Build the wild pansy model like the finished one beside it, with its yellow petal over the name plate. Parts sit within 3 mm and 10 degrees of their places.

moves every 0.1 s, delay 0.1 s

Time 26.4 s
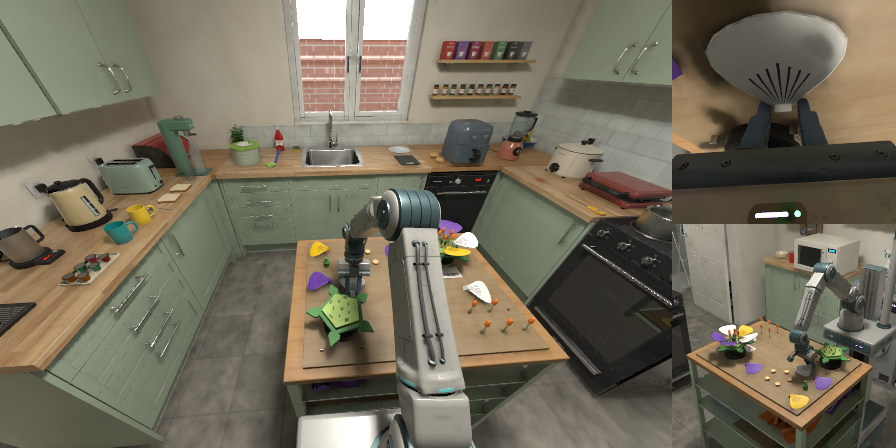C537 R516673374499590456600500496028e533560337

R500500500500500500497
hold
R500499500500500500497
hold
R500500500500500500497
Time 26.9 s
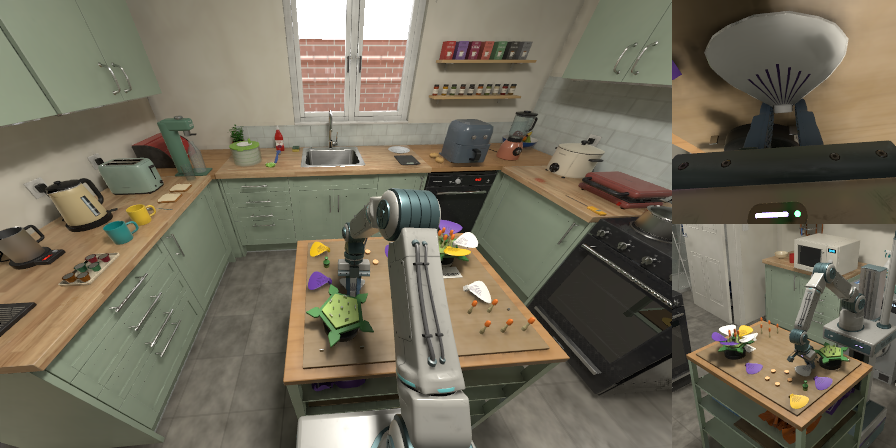C537 R516673374499590456600500496023e533560337

hold
R500500500500500500497
hold
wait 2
R500493500
R500485500501500500500
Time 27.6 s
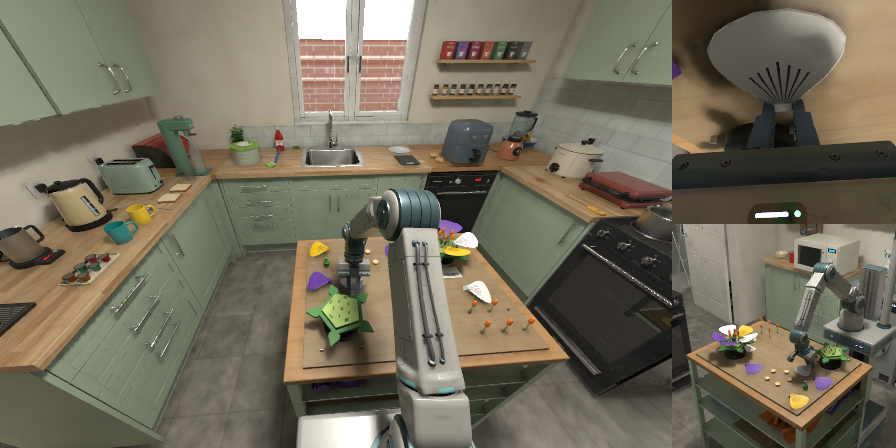C537 R516673374499590456600500496018e533560337

R500476500503501500500
R500469500506503499500
R498457499513506497500
R496449495520509495500
R490451483525512495500
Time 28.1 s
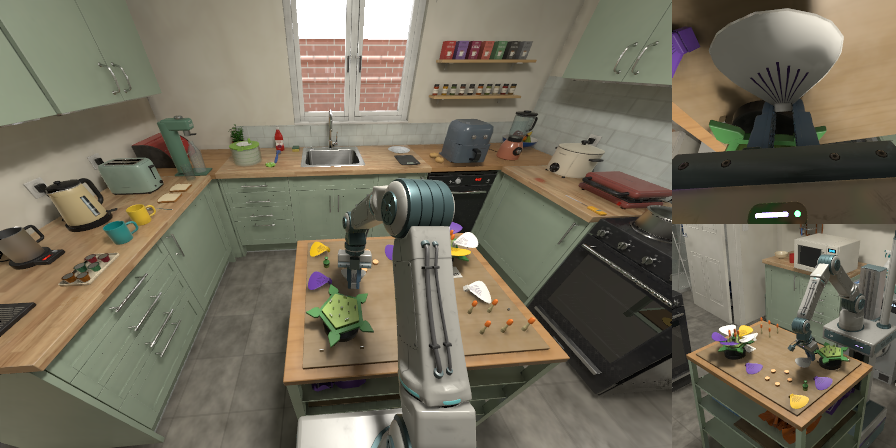C537 R516658374499594466600498492018e532549326

R485462472527513496497
R483486467523510498496
R484507468516507499508
R489516480508504500500
R495514491503502500500
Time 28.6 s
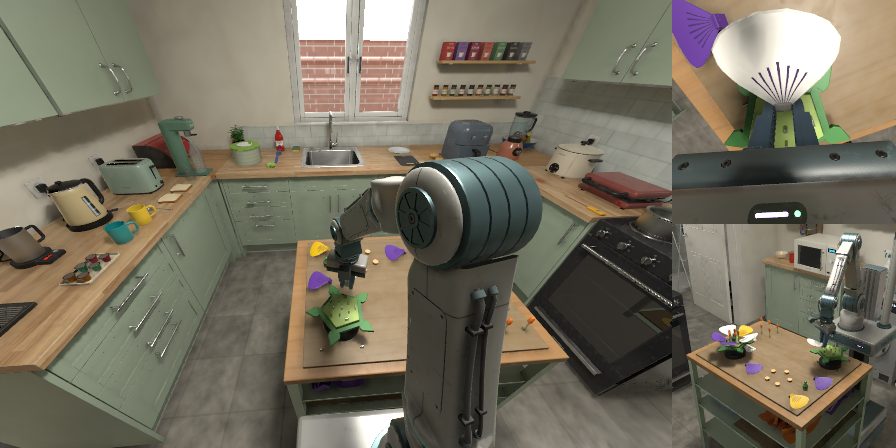C537 R508645361503600507596499472017e528530293

R499508497
hold
hold
R500500500
hold
hold
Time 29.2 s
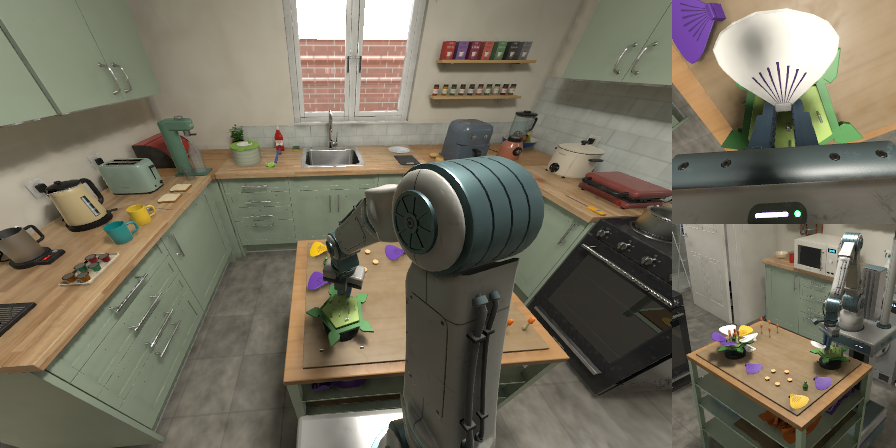C537 R507649358503599510595500470016e527530292

hold
R501502499500500500507
R502504499
R502504499
R501504500
R500505500
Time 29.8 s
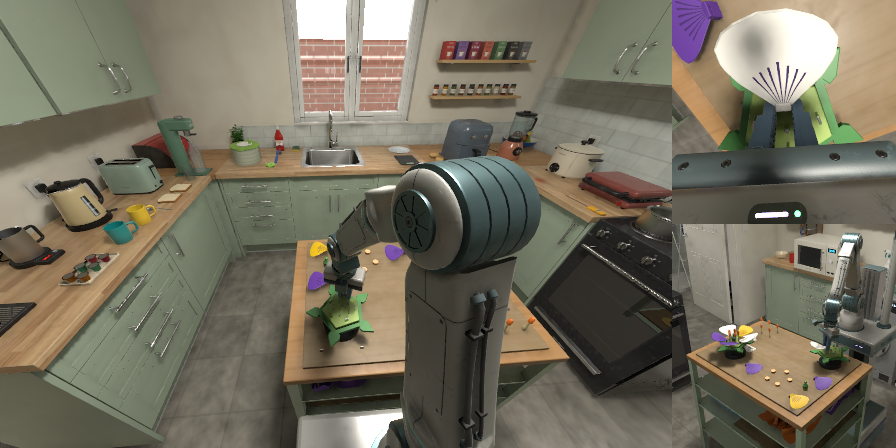C537 R507650357503599510595500470016e527530293

R500505500
R500505500
R500505500
R500505500
hold
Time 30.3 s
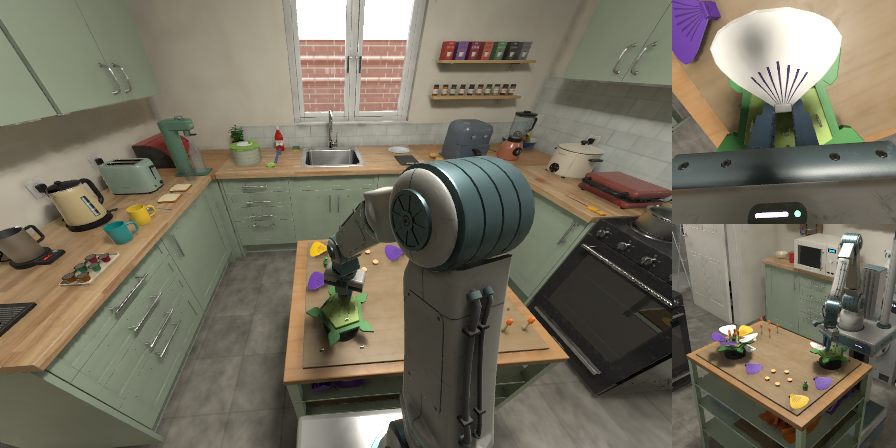C537 R507652358503599510595500470017e527530294

R500504500499500500507
hold
R500501500500500500507
hold
R500499500500500500507
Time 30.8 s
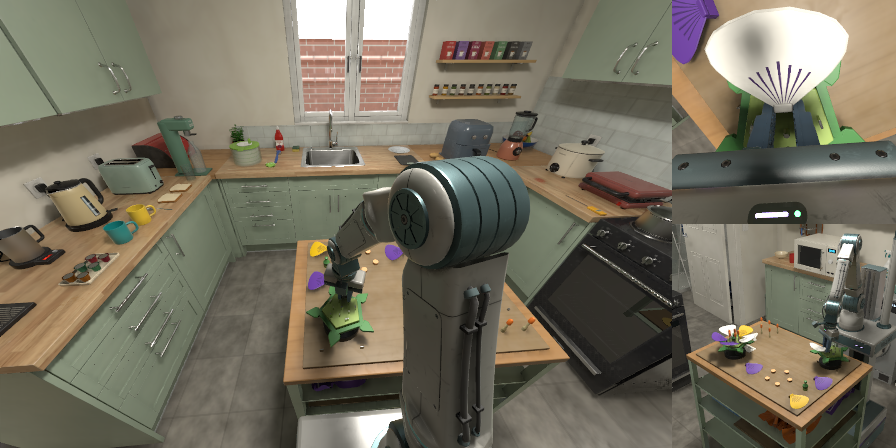C537 R507653357503600509595500470018e527531295

hold
R500500500
R500501500500500500505
R500503500
R500506500
R500505500
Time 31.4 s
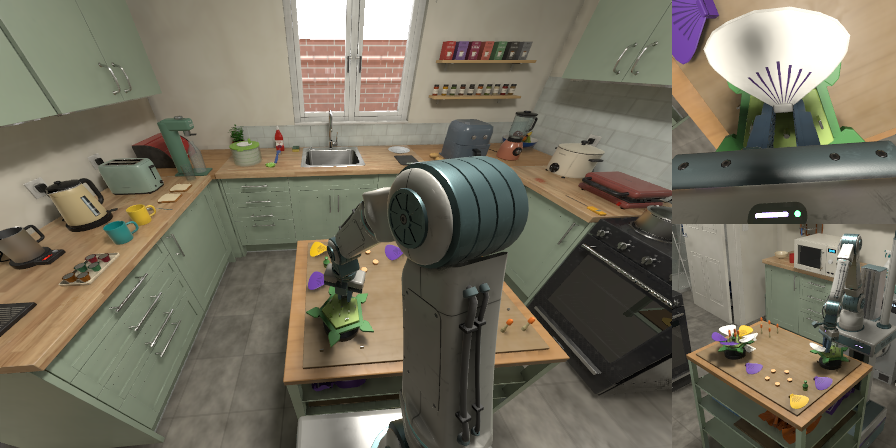C537 R507653357503600509595500470019e527531295

R500503500500500500510
R500501500500500500508
hold
hold
R500498500
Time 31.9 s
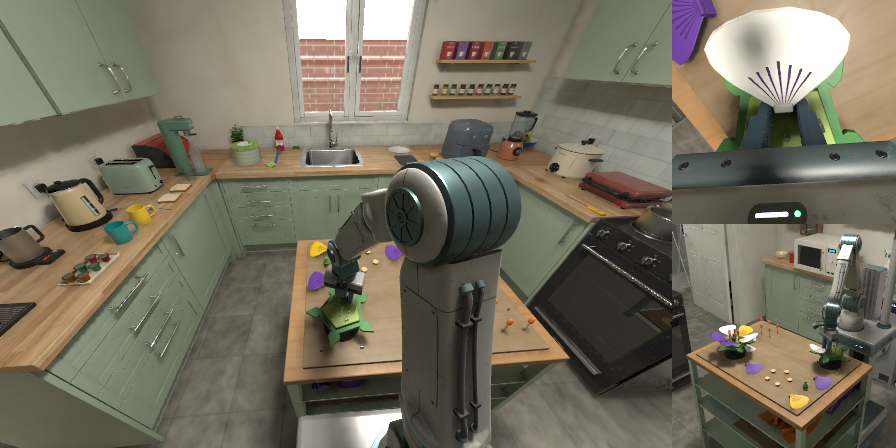C537 R507655357503600509595500470027e526531296

R500491499
R499481500501499500500
R495470512502497500500
R491463527503495501500
R485468544504492501500
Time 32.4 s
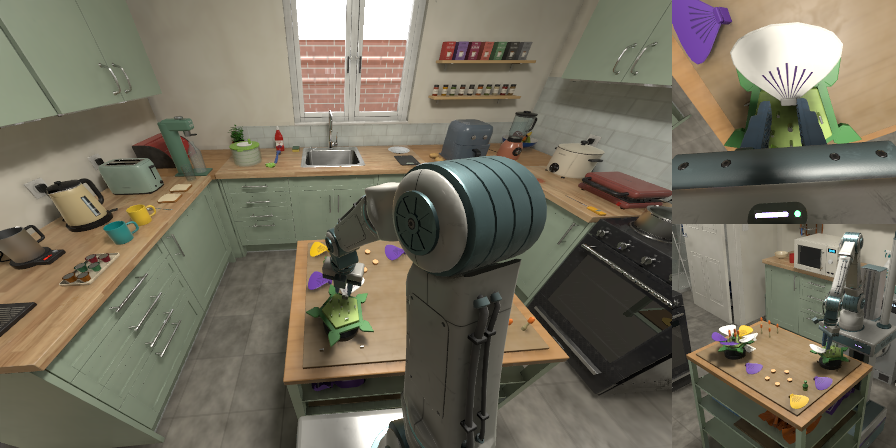C537 R506645361503599511596500473027e527529292

R481478556505489501507
R479491563507487501500
R478500565508486502500
R478507564509485502500
R479513564510485501500e497527545
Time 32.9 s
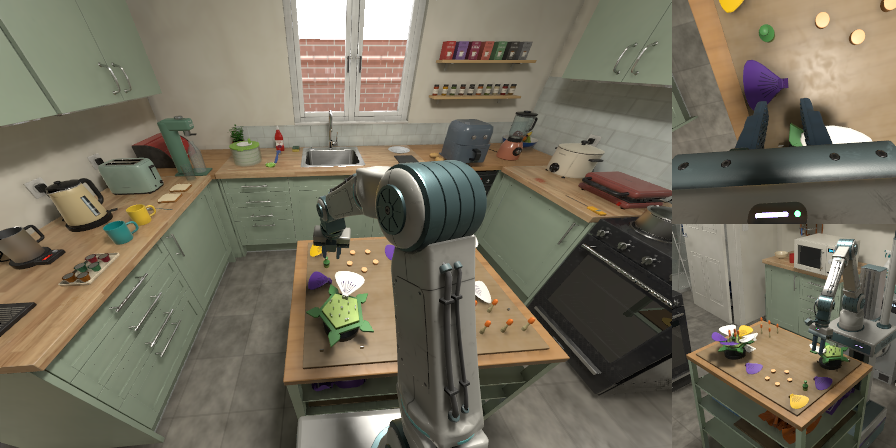C537 R496638392497597522600505495034e526535305

R479518564510486500500
R479521563510486500500
R479524560509487500500
R481527557509488499500
R483527551508490499500
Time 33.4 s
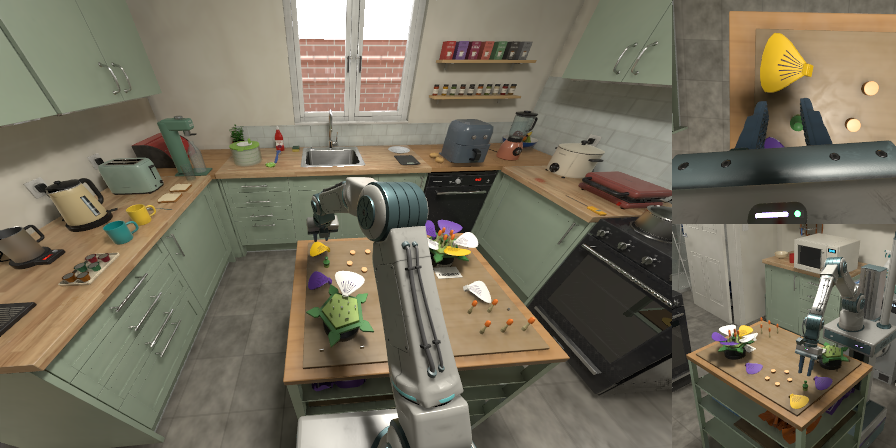C537 R485648425489593535598503521034e523553329

R485525542506493500500
R490520529504496500500
R494514517
R497507507501499500500
R499502502
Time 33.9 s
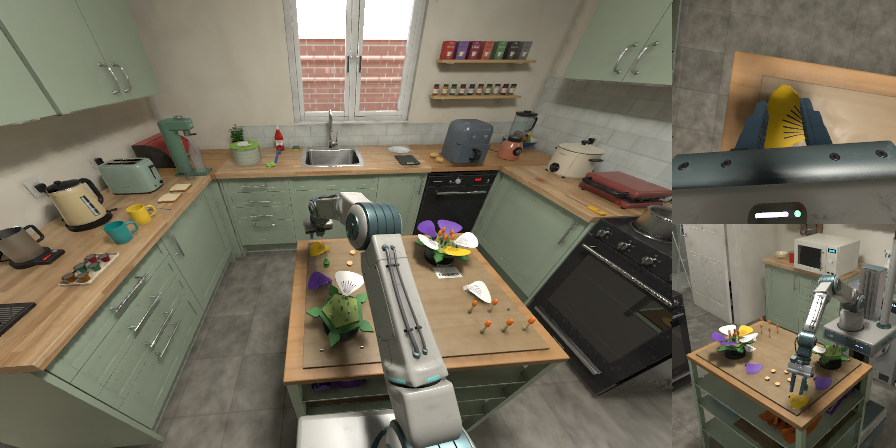C537 R480659442487590541595500530034e519571343

hold
hold
R500500500501500500540
R500500500501500500540
R500500500500500500540
R500500500500500500512
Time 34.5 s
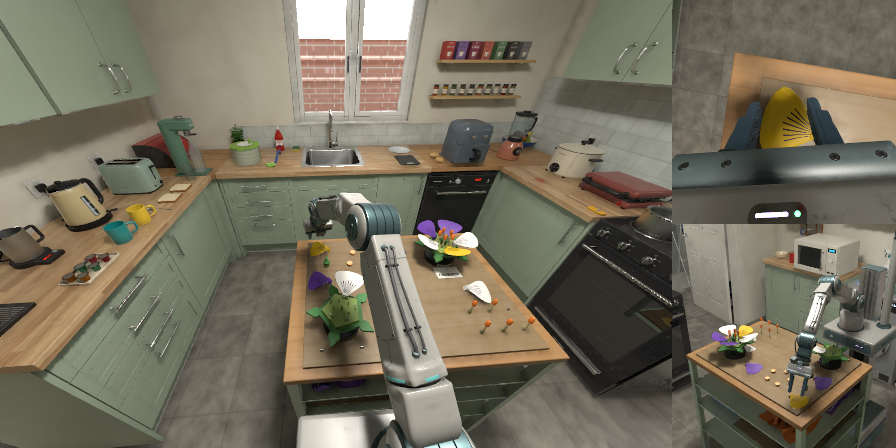C537 R479659443487590542595500531063e519571343

hold
hold
R501498499498504501495
R502497499496509503500
R504496498494515504500
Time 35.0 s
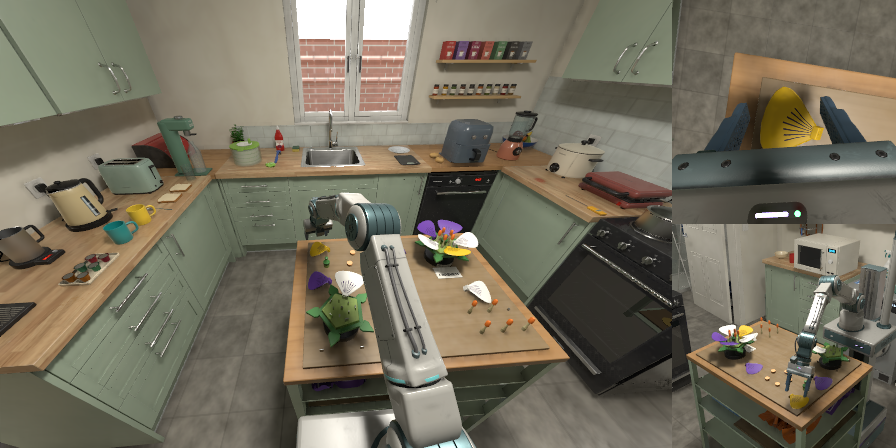C537 R480659442487590541596501529075e518571343

R505496497492521505495
R506497496491527506500
R507497497491530506495
R507498497491531506500
R507499496491532505495
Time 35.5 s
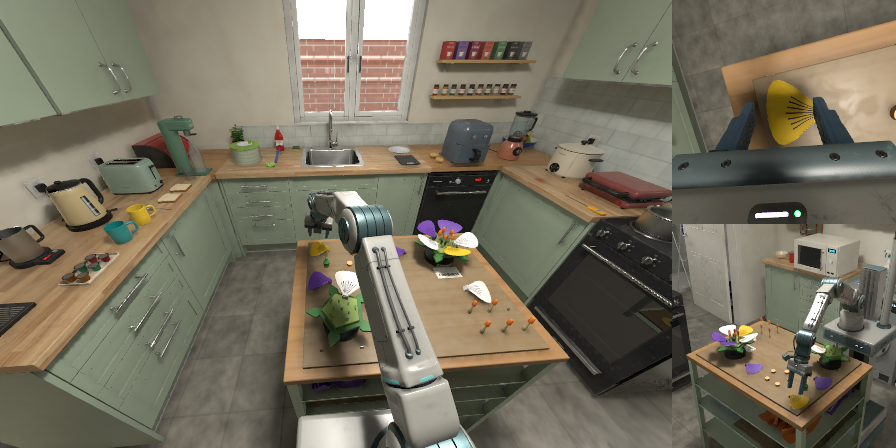C537 R482657441493594532598512486060e514573343

R507500496491532504500
R507499496492532503495
R507500496493532502500
R507500496493533501495
R507501496494533500500
